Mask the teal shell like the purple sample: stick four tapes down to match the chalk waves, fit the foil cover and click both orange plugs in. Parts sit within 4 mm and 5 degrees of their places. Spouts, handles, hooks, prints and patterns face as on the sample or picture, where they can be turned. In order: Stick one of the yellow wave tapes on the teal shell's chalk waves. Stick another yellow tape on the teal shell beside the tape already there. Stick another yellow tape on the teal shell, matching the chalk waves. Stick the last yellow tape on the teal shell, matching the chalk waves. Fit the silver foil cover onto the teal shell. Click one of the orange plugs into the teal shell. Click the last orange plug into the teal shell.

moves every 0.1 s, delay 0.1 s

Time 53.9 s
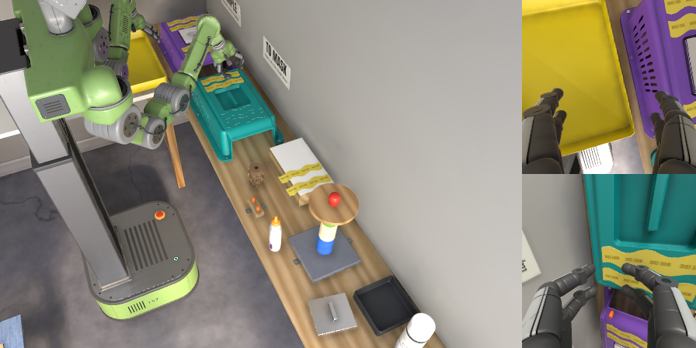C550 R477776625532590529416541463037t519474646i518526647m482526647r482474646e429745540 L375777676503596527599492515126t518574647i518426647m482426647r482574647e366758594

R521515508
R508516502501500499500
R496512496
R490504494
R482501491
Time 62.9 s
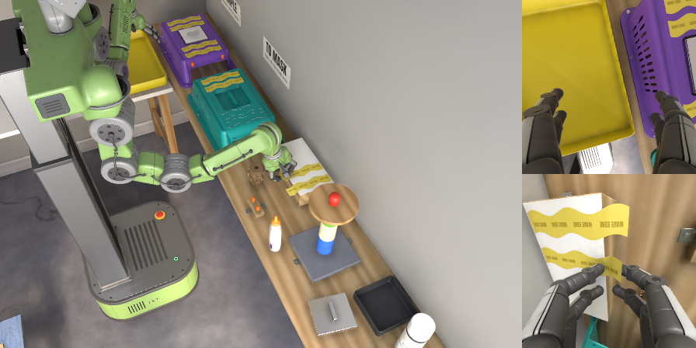C550 R521796506525593527414534462009t519488646i518513647m482511647r482485647e435768480 L375777676503596527599492515126t518574647i518426647m482426647r482574647e366758594

R499499499t500505500i500494499m500494499r500505500
R499499499t500505500i500495500r500505500
Rt500504500i500496500r500505500
R499499499t500500499m500499500r500505500
Rt500507497i500490496m500492497r500508497
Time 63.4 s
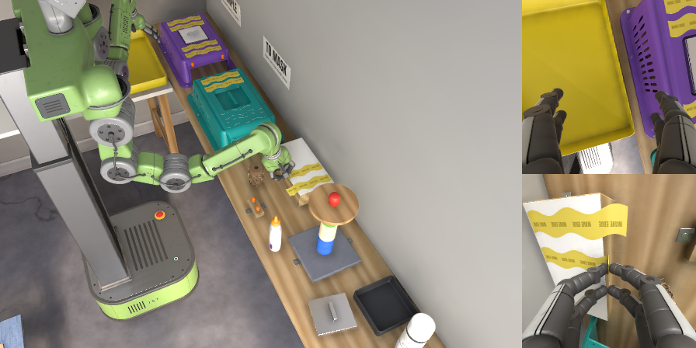C550 R521796505525593527414534462000t519493647i518508647m482505647r482491647e435768480 L375777676503596527599492515126t518574647i518426647m482426647r482574647e366758594

Rt500520489i500473484m500474484r500526484
Rt500531479i500460469m500460468r500539469
R499500499t500534476i500456462m500457463r500543464
Ri500457464r500542466
Rt500532477
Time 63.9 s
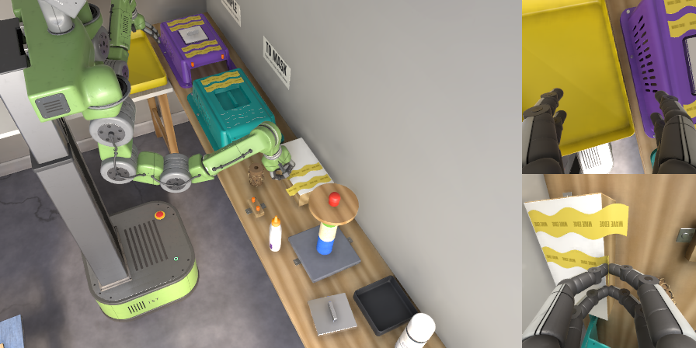C550 R521796506525593527414534462000t519495646i518505646m482503645r482494645e435768480 L375777676503596527599492515126t518574647i518426647m482426647r482574647e366758594

R499499499500501500500
R501491500500501499500
R504481501501500497500
R508473503502500496500
R512471504502500495500
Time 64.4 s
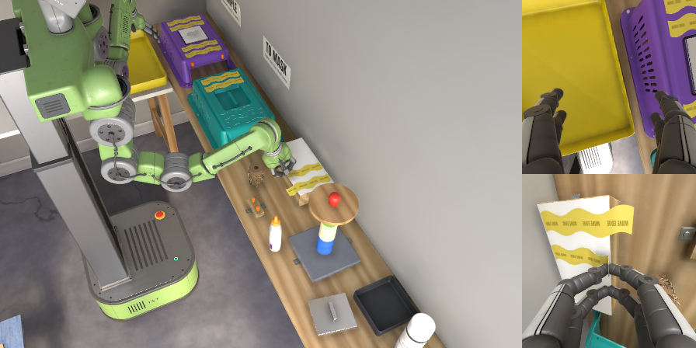C550 R522791506528592528415537463000t519495646i518505646m482503645r482494645e436767481 L375777676503596527599492515126t518574647i518426647m482426647r482574647e366758594

R516469506503501494500
R519464508503501492500
R521466509503500492500
R523469510504500492500
R523472509504500492500
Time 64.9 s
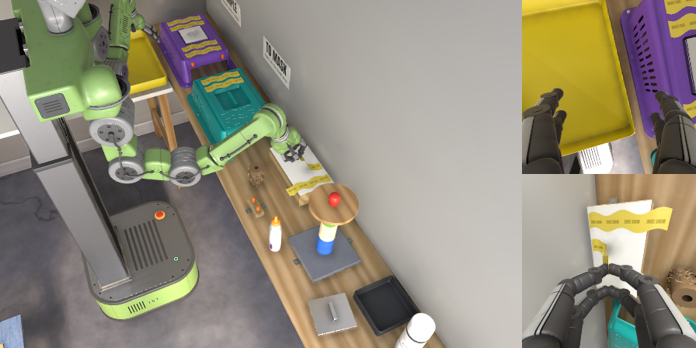C550 R534774511539586533420549466000t519495646i518505646m482503645r482494645e445761482 L375776676503596527599492515126t518574647i518426647m482426647r482574647e366758594

R521473509504500491500
R518473508504500491500
R513472508503500493500
R505471508502500496500
R497470510
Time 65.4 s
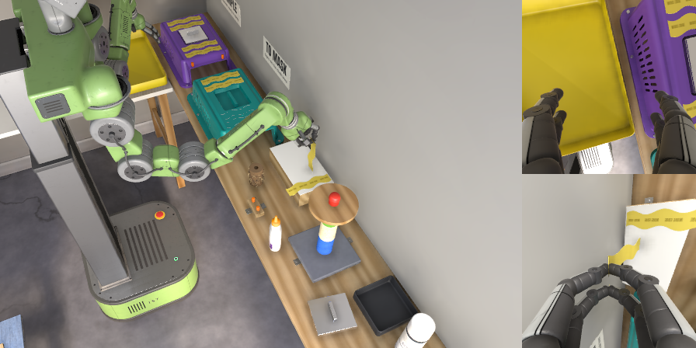C550 R543761515549579537427560468000t519495646i518505646m482503645r482494645e450758483 L375776676503596527599492515126t518574647i518426647m482426647r482574647e366758594

R488471518500501500500
R482473528499500502500
R478477536499500503500
R476481539499500503500
R475488543499500503500
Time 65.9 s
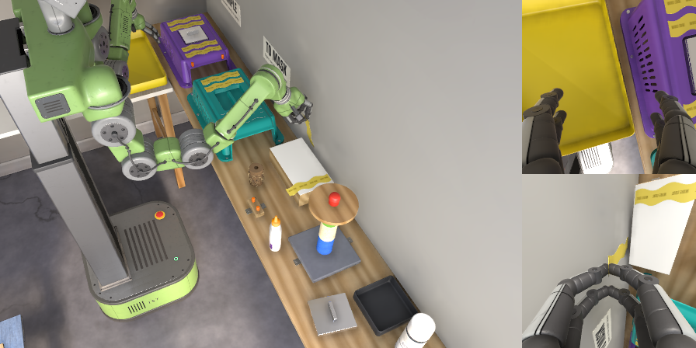C550 R535748529548580536425558468000t519495646i518505646m482503645r482494645e452751490 L375777676503596527599492515126t518574647i518426647m482426647r482574647e366758594

R474494546499500503500
R474498548499500502500
R474499548499499502500
R473500548499499502500
R473500548500500502500
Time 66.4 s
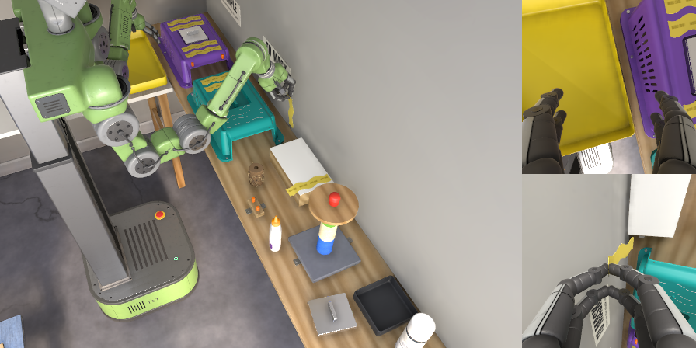C550 R523746554544583534423554466000t519495646i518505646m482503645r482494645e448747502 L375777676503596527599492515126t518574647i518426647m482426647r482574647e366758594

R474500549500500502500
R474500548500500502500
R474500548499500502500
R474502546499500502500
R478509535
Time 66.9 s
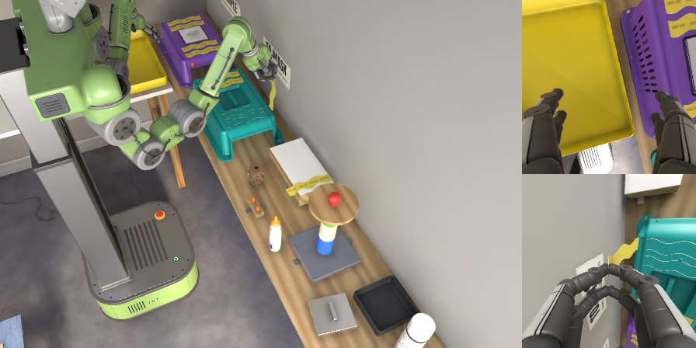C550 R509746580541585532421551466000t519495646i518505646m482503645r482494645e444744517 L375777676503596527599492515126t518574647i518426647m482426647r482574647e366758594

R482516521
R480519504
R477518492
R473517487
R473514486500500501500
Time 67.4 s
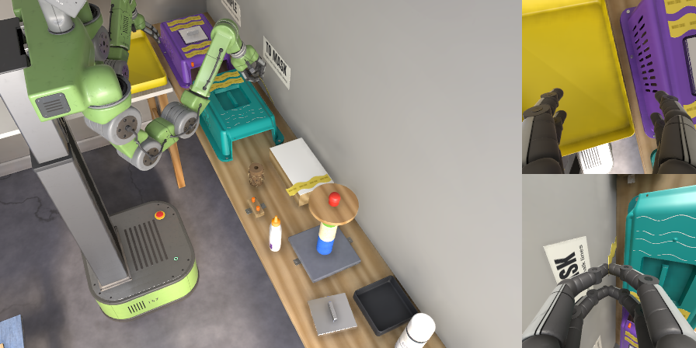C550 R498755586540585532421551466000t519495646i518505646m482503645r482494645e437749520 L375777676503596527599492515126t518574647i518426647m482426647r482574647e366758594

R475511488
R478508489
R482505491
R485503492
R488502493
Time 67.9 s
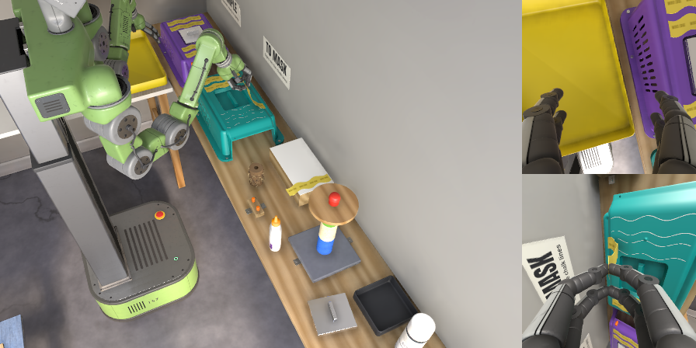C550 R487759581540586533420550466000t519495646i518505646m482503645r482494645e429756514 L375777676503596527599492515126t518574647i518426647m482426647r482574647e366758594

R490502494
R492505496
R495508497
hold
R499502499
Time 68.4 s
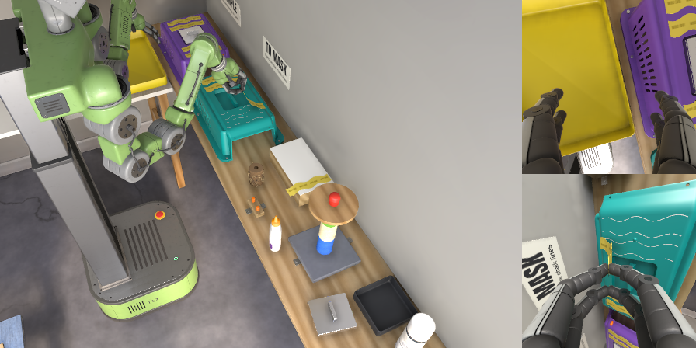C550 R483762579540586532420550466000t519495646i518505646m482503645r482494645e425759511 L375777676503596527599492515126t518574647i518426647m482426647r482574647e366758594

hold
hold
R498503498499500502500
R496508497498499503500
R494513496498499506500
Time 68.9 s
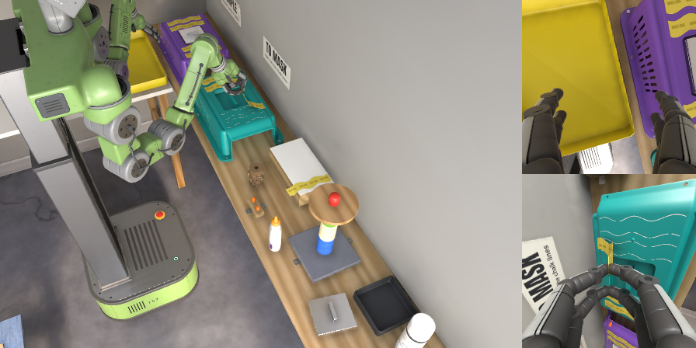C550 R482764579538587531419547465000t519495646i518505646m482503645r482494645e425759511 L375777676503596527599492515126t518574647i518426647m482426647r482574647e366758594

R492517496497500508500
R491519495495500510500
R490519494494500512500
R487518494493500515500
R486517493493500517500
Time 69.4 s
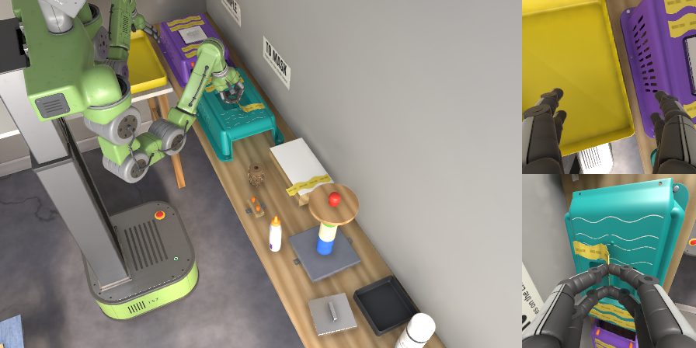C550 R477774577519595523412527462000t519495646i518505646m482503645r482494645e427757510 L375777676503596527599492515126t518574647i518426647m482426647r482574647e366758594

R487515494493500517500
R490512495493500515500t500531479i500457464
R492509496495500512500
R493507496496500509500
R495504496497500507500
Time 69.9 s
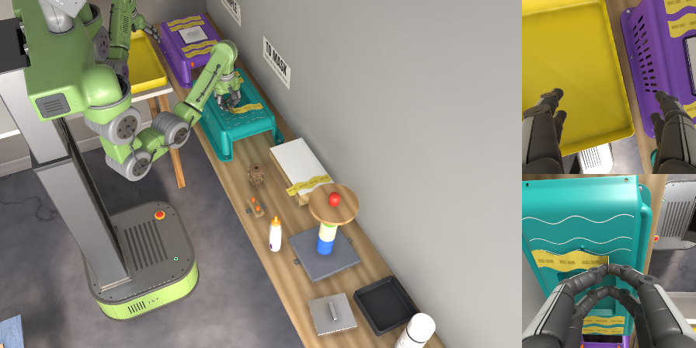C550 R471781575497599514408502460000t519495646i518505646m482503645r482494645e430752512 L375777676503596527599492515126t518574647i518426647m482426647r482574647e366758594

R497503497497500506500
R499505498497500507500
R500507499497500506500
R501507500498500506500
R501508499498500505500
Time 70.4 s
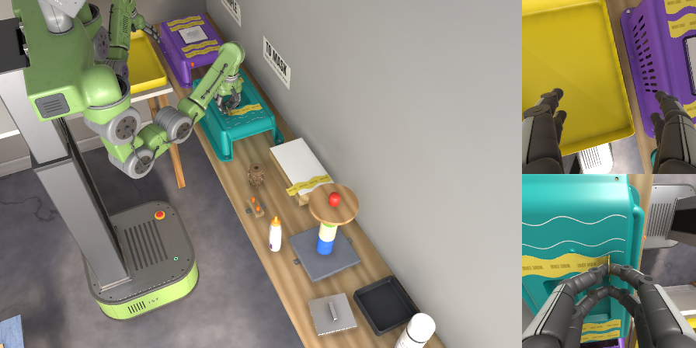C550 R470783574485599509409490460000t519496645i518505646m482503645r482494645e433748513 L375776676503596527599492515126t518574647i518426647m482426647r482574647e366758594

R501508499i500456462
hold
Rt500528481i500454461
hold
Rt500508496i500469480m500474483r500524486
Rt500501500i500509500m500509500r500501500
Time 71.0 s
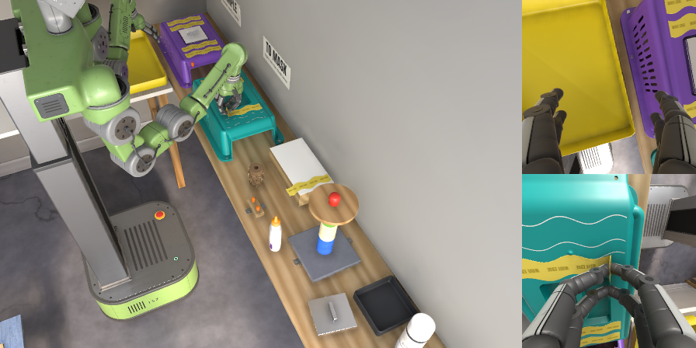C550 R470784574482598507409487461000t519497645i518507647m482503645r482494645e434747514 L375777676503596527599492515126t518574647i518426647m482426647r482574647e366758594

Rm500510501r500501500
Ri500509499m500511501
Rt500499501i500509498m500514502
Ri500510499m500514502
Ri500512500m500514501
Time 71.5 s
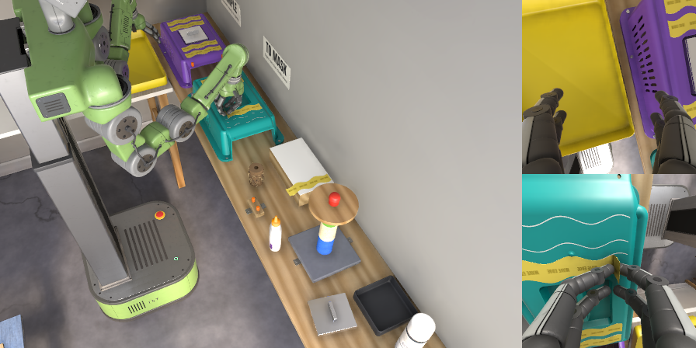C550 R471785575482598507409486460000t518500644i518517647m482516647r482495646e434747514 L375777676503596527599493515126t518574647i518426647m482426647r482574647e366758594

Ri500515501m500514500
hold
hold
hold
Ri500519501m500511499
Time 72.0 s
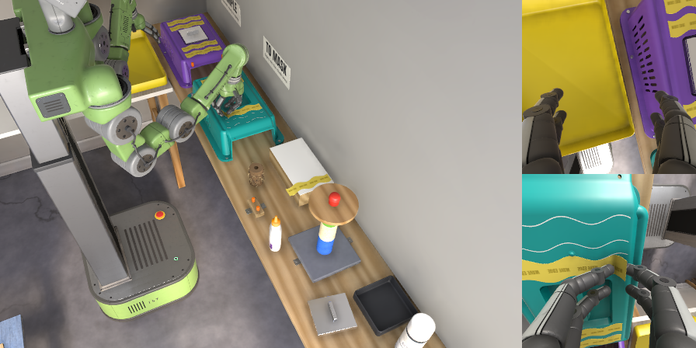C550 R471785575482598507409486460008t518500644i518525647m482534647r482495646e434747514 L375777676503596527599492515126t518574647i518426647m482426647r482574647e366758594

Ri500520501m500510499
Ri500518500
Ri500507499
Ri500501499
R501501499i500498499
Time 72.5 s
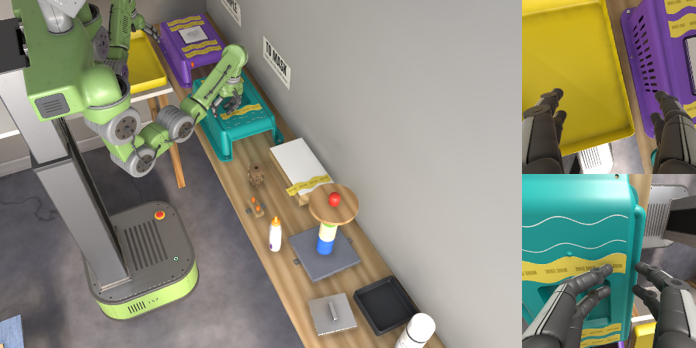C550 R470785574482598507409486460032t518499645i518546648m482544647r482495646e434747514 L375777676503596527599492515126t518574647i518426647m482426647r482574647e366758594

Ri500498500
hold
Ri500499500
hold
R500495498501500498500t500472502i500480499m500480500r500481501
R502485498503500494500t500467501i500482499m500482500r500479501
R508481501505500490500t500467500e494496497
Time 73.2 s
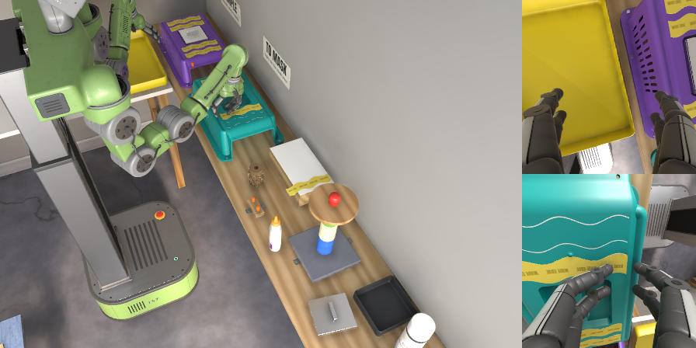C550 R471785574483598507409487461031t518493645i518540647m482540647r482491646e434747514 L375777676503596527599492515126t518574647i518426647m482426647r482574647e366758594

R517485506507500486500t500493500e496499498
R523491510508500484500t500505501
R526493512508500483500t500509501
R527493512508500483500
R527494511508500482500
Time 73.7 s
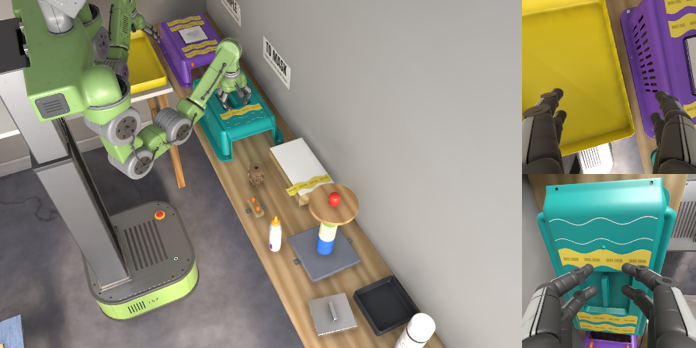C550 R481778578507598518409513460038t518472647i518526647m482526647r482474647e432750513 L375777676503596527599492515126t518574647i518426647m482426647r482574647e366758594

R528495512509500482500
R531497513508500483500
R533501514507500486500
R533508514504500492500
R526514510502500496500
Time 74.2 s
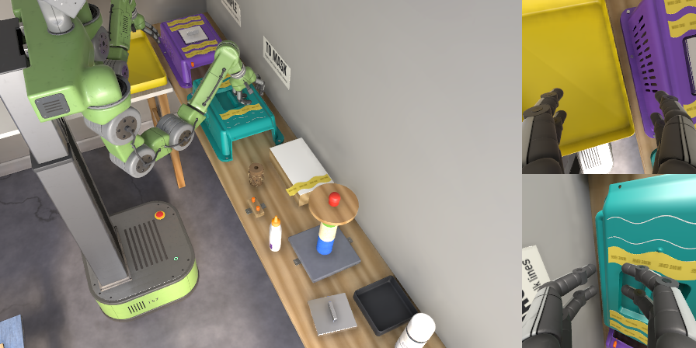C550 R497776586534589530418544464036t518474647i518526646m482526647r482474647e433757514 L375777676503596527599492515126t518574647i518426647m482426647r482574647e366758594

R513517504
R500514498
R492506495
R485502492
R479501489
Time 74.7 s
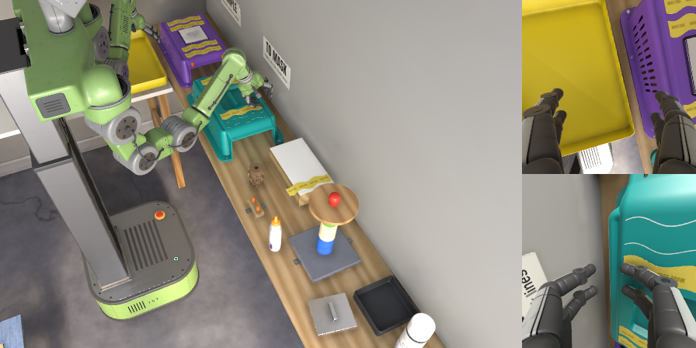C550 R502783588537587531419547464033t518474647i518523646m482526647r482474647e433760514 L375777676503596527599492515126t518574647i518426647m482426647r482574647e366758594

R474501487i500504501
R472500487i500505502
R472500487i500506502
R472501487i500507502
R472501486
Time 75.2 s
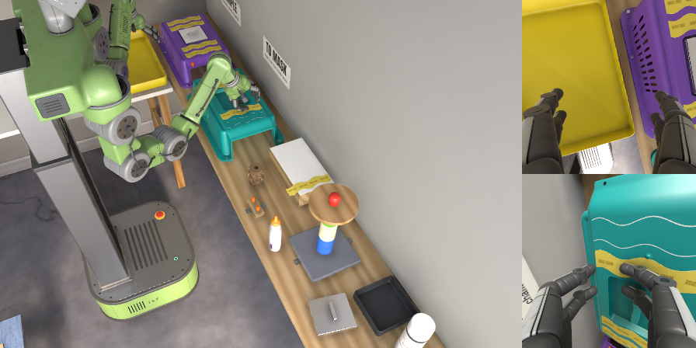C550 R490782583538587532420548465033t518474647i518523646m482526647r482474647e426764508 L375777676503596527599492515126t518574647i518426647m482426647r482574647e366758594

R472501486i500508502
R472501486
R472501486i500509502
R474502488
R478502490i500509502
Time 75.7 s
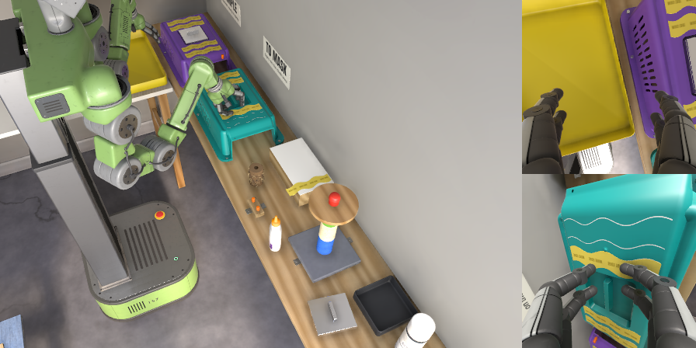C550 R476782576538587532420548465034t518474647i518524646m482526647r482474647e417768500 L375777676503596527599492515126t518574647i518426647m482426647r482574647e366758594

R485502493i500510502
R493502496
R498502498i500511502
hold
Ri500512502
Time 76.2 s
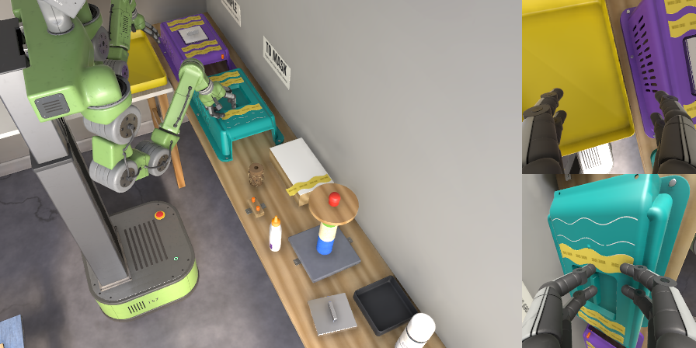C550 R470782574537587531419547464034t518474647i518524646m482526647r482474647e414769497 L375777676503596527599492515126t518574647i518426647m482426647r482574647e366758594

R498496498
R496485497501501500500i500513502
R500477490501501499500
R508477480i500499499
R517486468500500499500i500492499
R524496460i500492499
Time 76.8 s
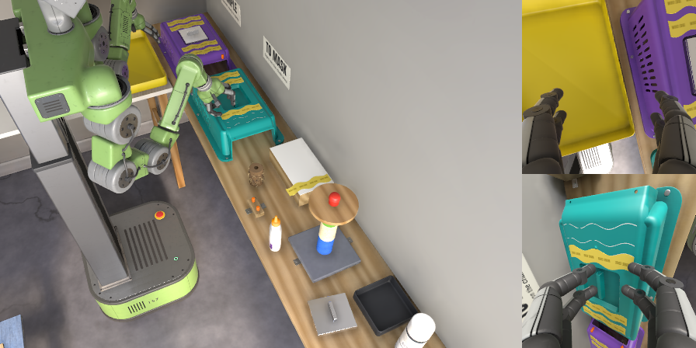C550 R470775570538587532420548465045t518474647i518535648m482526647r482474647e414766496 L375777676503596527599492515126t518574647i518426647m482426647r482574647e366758594

R528502456i500494499
R530504455
R529504455
R528504454500500499500
R526503453
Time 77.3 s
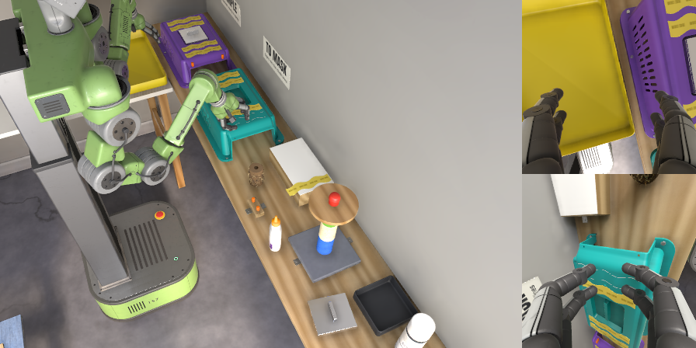C550 R484775548538586532420549465036t518474647i518526647m482526647r482474647e414768487 L375777676503596527599492515126t518574647i518426647m482426647r482574647e366758595

R525503452
R525503452
R524504452
R524503452
R524503452
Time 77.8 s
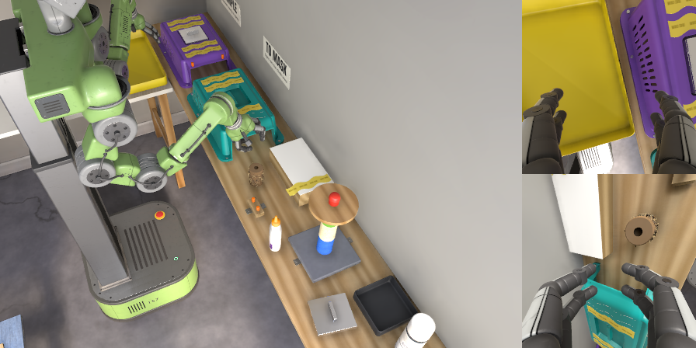C550 R497777523539586533420549465036t518474647i518526646m482526647r482474647e415769481 L375777676503596527599492515126t518574647i518426647m482426647r482574647e366758595

R524503452
R523503452
R522503453500501499500
R521503456
R518503463
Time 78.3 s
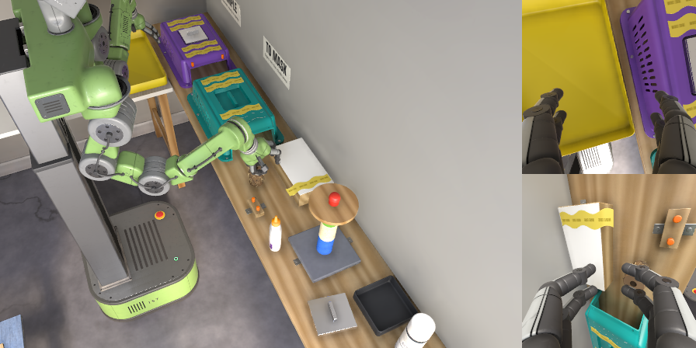C550 R509779498539586533420549465036t518474647i518526646m482526647r482474647e421768477 L375777676503596527599492515126t518574647i518426647m482426647r482574647e366758595

R514502471
R508501482
R503500492
hold
hold
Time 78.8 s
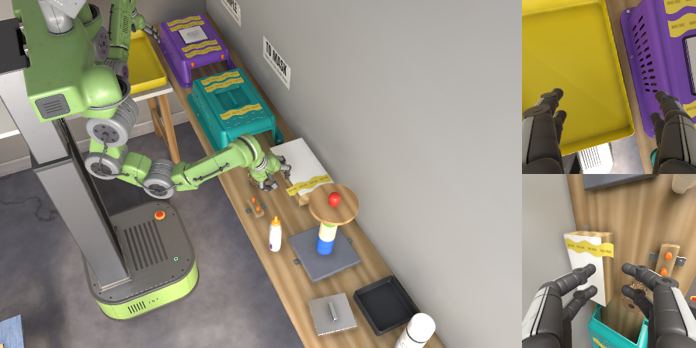C550 R515780485539586533420550466036t518474647i518526646m482526647r482474647e426767473 L375776676503596527599492515126t518574647i518426647m482426647r482574647e366758595

hold
hold
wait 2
R499499500
R499498500
hold
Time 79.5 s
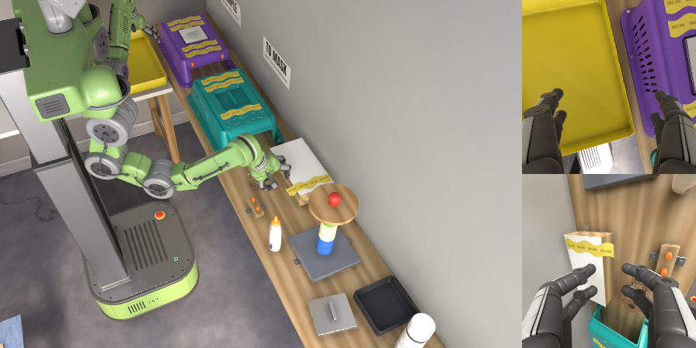C550 R515780486540586532420550466036t518474647i518526646m482526647r482474647e425767474 L375776676503596527599492515126t518574647i518426647m482426647r482574647e366758595

hold
hold
R504512502
R509524505
R512531507
R513532507
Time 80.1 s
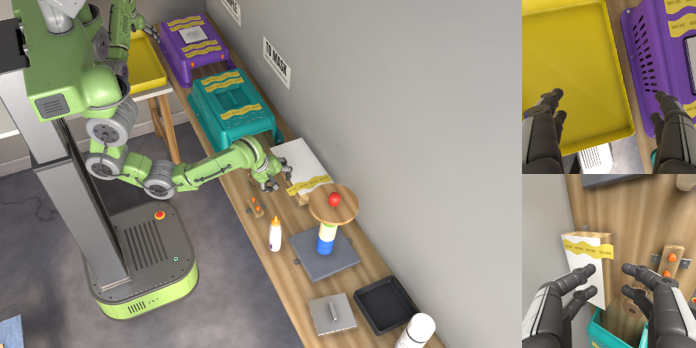C550 R517785487540586532420550466036t518474647i518526646m482526647r482474647e426768474 L375776676503596527599492515126t518574647i518426647m482426647r482574647e366758595

R514530508
R514525508
R513514507
R511506505500499499500
R507500503
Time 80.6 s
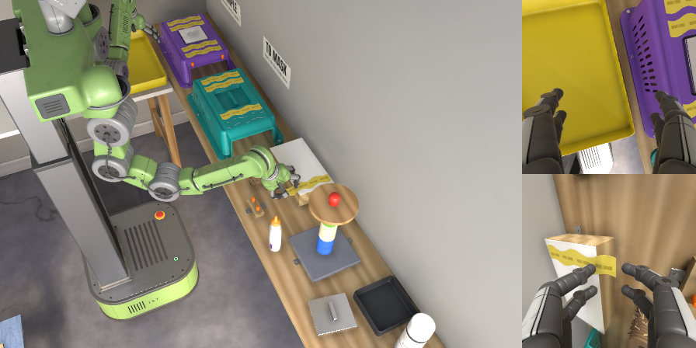C550 R525798491539586532420549466036t518474647i518526646m482526647r482474647e428772475 L375776676503596527599492515126t518574647i518426647m482426647r482574647e366758595

hold
hold
hold
hold
R500498499t500503500i500497500m500497500r500503500
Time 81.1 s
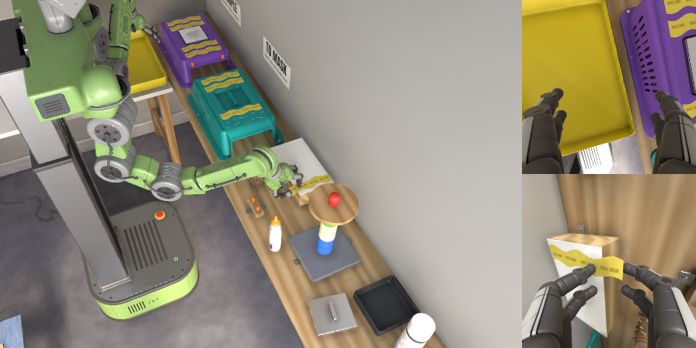C550 R527799492540586533421550465036t518474647i518526646m482526647r482474647e430772475 L375776676503596527599492515126t518574647i518426647m482426647r482574647e366758594

R500497499500501500500t500505500i500495500m500495500r500505500
R499497499t500505500m500495500r500505500
R498497500t500505500i500495500m500495500r500505500
R499497500t500505500i500495500m500495500r500505500
R499497499t500505500i500495500m500495500r500505500
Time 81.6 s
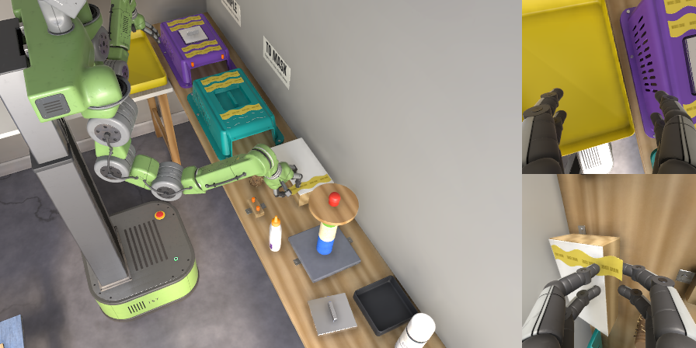C550 R527797492540586532420550466022t518482647i518520646m482520647r482480647e430772475 L375776676503596527599492515126t518574647i518426647m482426647r482574647e366758594

R499497499t500505500i500495500m500495500r500505500
R499497499t500505500i500495500m500495500r500505500
R499498499t500505500i500495500m500495500r500505500
R499498499t500505500i500495500m500495500r500505500
Rt500505500i500495500m500495500r500505500
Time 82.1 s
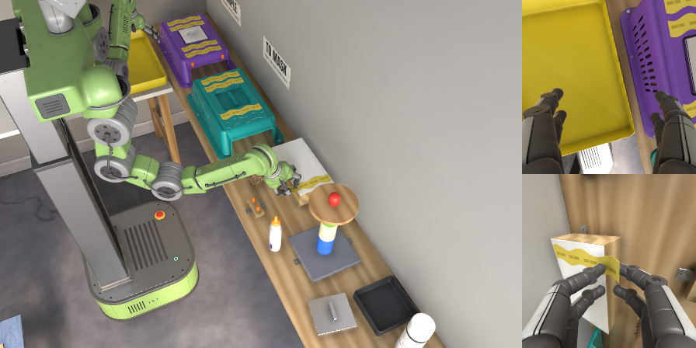C550 R526797492540586532421550465008t518489647i518513647m482513647r482487647e430772475 L375776676503596527599492515126t518574647i518426647m482426647r482574647e366758594

Rt500505500i500495500m500495500r500505500
R499499499t500505500i500495500m500495500r500505500
Ri500495500m500495500r500505500
Rt500507497i500491496m500491496r500509496
Rt500519488i500473483m500474483r500526483
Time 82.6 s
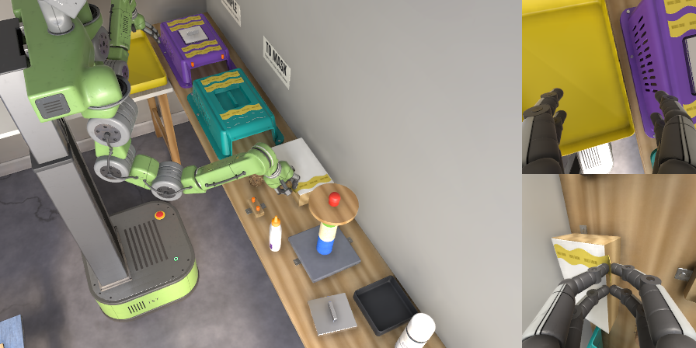C550 R526796492540586532421550465000t518494648i518508647m482507647r482493647e430771475 L375777676503596527599492515126t518574647i518426647m482426647r482574647e366758594

Rt500530478i500460468m500461468r500539468
Rt500532476i500457464m500459465r500541465
R499498499i500458466m500459466r500541466
R501489500t500531478
R504480502
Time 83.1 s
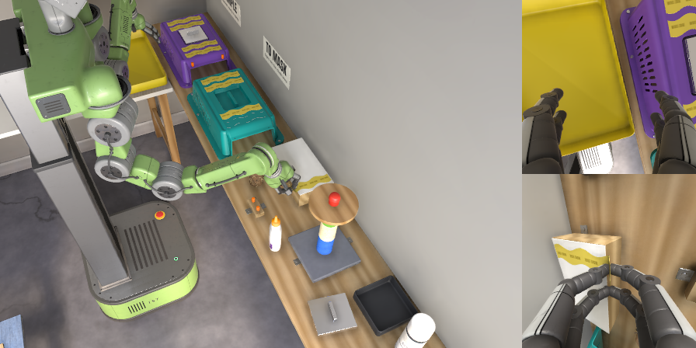C550 R527796492540586532421550465000t518496645i518506645m482504645r482496645e430771475 L375777676503596527599492515126t518574647i518426647m482426647r482574647e366758594

R509473503
R512471505501500499500
R516467507501500498500
R519463508501500497500
R521465509501500496500
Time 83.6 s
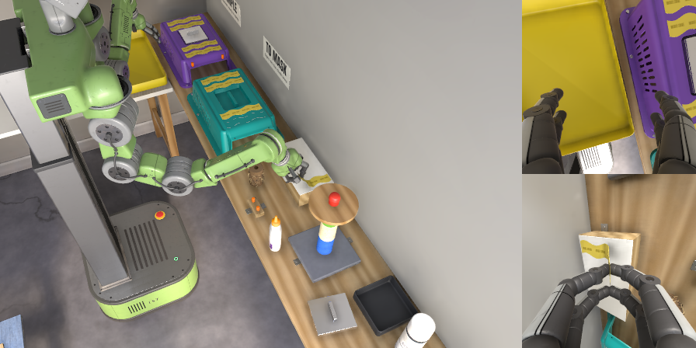C550 R534782495541585534421551466000t518496645i518506646m482504645r482496645e438766475 L375776676503596527599493515126t518574647i518426647m482426647r482574647e366758594

R523468510502500495500
R524470510502500495500
R522473510502500495500
R519472509503501495500
R514472508503501495500
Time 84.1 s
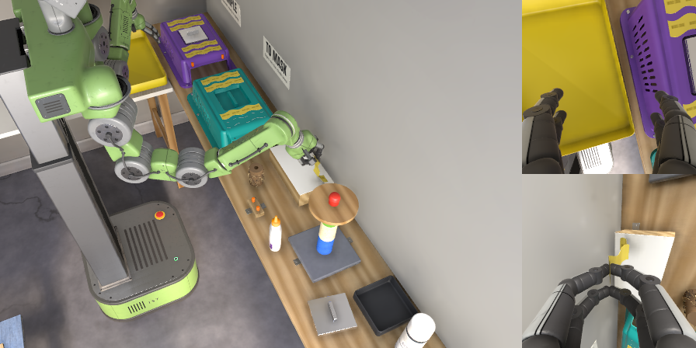C550 R547765500548580536426559468000t518496645i518506645m482504645r482496645e451756477 L375777676503596527599492515126t518574647i518426647m482426647r482574647e366758594

R505470508
R496470511500500499500
R487471520499500501500e501482510 Le500501500
R481473529499500503500
R477477536499500503500
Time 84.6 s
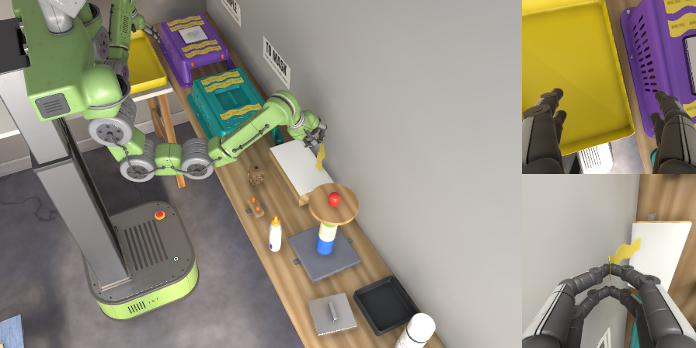C550 R545752508549579537427560469000t518496645i518506645m482504645r482496645e454751479 L375776675503596527599492515126t518574647i518426647m482426647r482574647e366758594

R476482541499500503500
R474488545499499503500
R473494547499499502500
R473499549499500502500
R473500550499500502500
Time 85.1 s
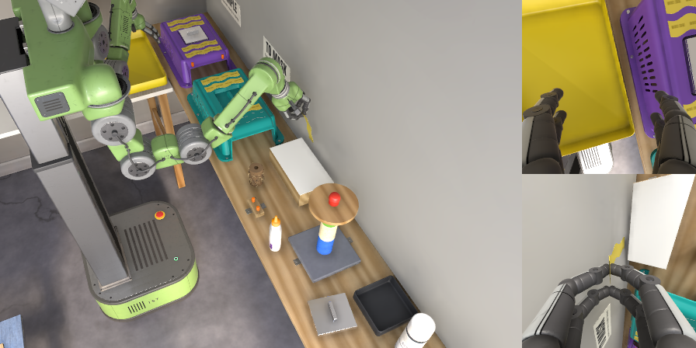C550 R533745531546582535424556467000t518496645i518506645m482504645r482496645e451746490 L375777676503596527599492515126t518574647i518426647m482426647r482574647e366758594

R473500550499500502500
R473500549500499502500
R474500549500499503500
R474500549
R473500549499500502500
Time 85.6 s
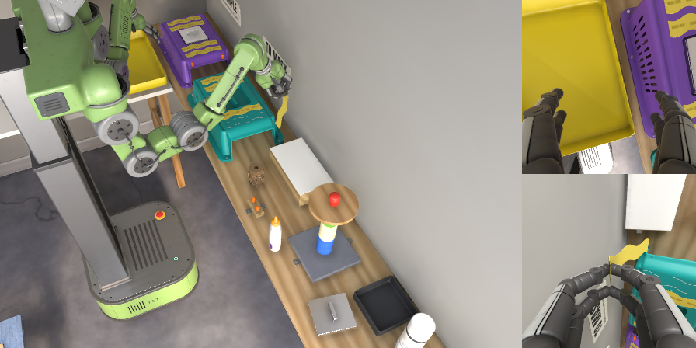C550 R520746557542584534422552466000t518496645i518506645m482504645r482496645e446745503 L375777676503596527599492515126t518574647i518426647m482426647r482574647e366758595

R473502547499500502500
R478507538
R481515525
R480519507
R477519493
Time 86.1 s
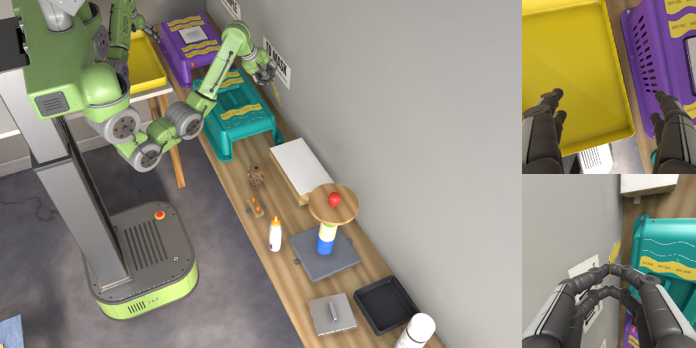C550 R507751577540585533421551466000t518496645i518506645m482504645r482496645e440747514 L375777676503596527599492515126t518574647i518426647m482426647r482574647e366758594

R473517487
R472514486500500501500
R474511487
R477509489
R481506490
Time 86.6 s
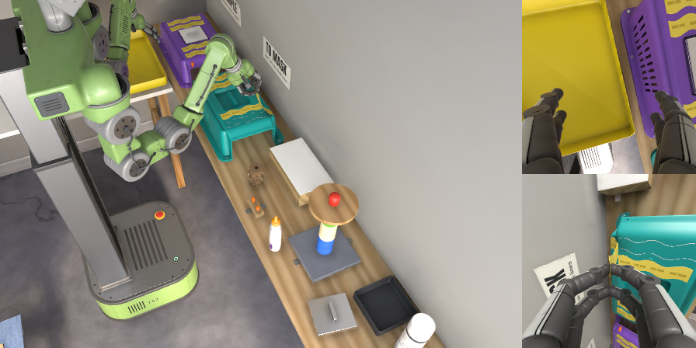C550 R495758572540585533421550466000t518496645i518506645m482504645r482496645e431754508 L375777676503596527599492515126t518574647i518426647m482426647r482574647e366758594

R485503492
R487502493
R490502494
R493505495
R495508497
